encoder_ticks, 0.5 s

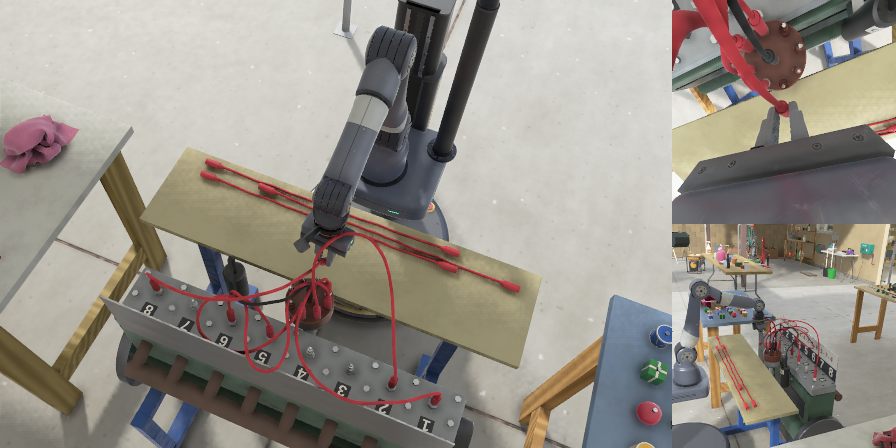R joints 0 20 83 0 70 5, 503 2 156, 13 -1 -99, -8 -100 0, 16. Torso joints 375. Base. Camera 1100 217 1419, -47 -15 -87, -37 93 4
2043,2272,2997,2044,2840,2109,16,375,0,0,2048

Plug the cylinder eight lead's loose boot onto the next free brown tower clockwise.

2126,2249,3057,2144,2651,1802,0,375,0,0,2048
